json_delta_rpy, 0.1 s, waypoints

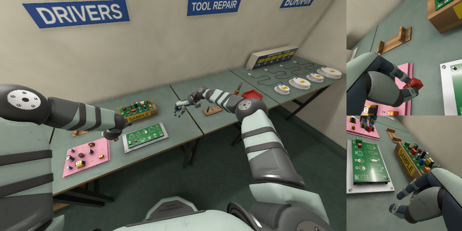R 599 -107 107, -32 30 -90, 48 87 12, 4, tips 13 27 104, 13 51 106, 6 37 62, -9 34 55. L 504 263 78, 1 0 -100, -62 -79 -1, 2, tips 13 -29 104, 14 -49 105, 5 -38 53, -9 -36 47. Base. Camera 133 -12 650, 65 -10 -76, -14 -99 0

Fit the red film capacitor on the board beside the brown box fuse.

{"right": {"position": {"x": 0.5, "y": 0.0, "z": -0.5}, "thumb": {"thumb_x": 0.1, "thumb_y": -0.2, "thumb_z": 0.0}, "index": {"index_x": 0.0, "index_y": 0.1, "index_z": 0.0}, "middle": {"middle_x": 0.0, "middle_y": -0.6, "middle_z": -0.3}, "ring": {"ring_x": 0.0, "ring_y": 0.0, "ring_z": 0.1}}, "left": {"position": {"x": 3.8, "y": -111.7, "z": 0.0}, "rotation": {"roll": -0.2, "pitch": 0.2, "yaw": -29.5}, "grip": 0.00, "thumb": {"thumb_x": 0.9, "thumb_y": -9.6, "thumb_z": -3.7}, "index": {"index_x": 1.5, "index_y": 10.4, "index_z": -3.6}, "middle": {"middle_x": 0.0, "middle_y": 0.5, "middle_z": 0.6}, "ring": {"ring_x": 0.0, "ring_y": 0.4, "ring_z": 0.7}}, "base": {"forward": 0.1, "left": 0.5, "turn_left": 0.0}}
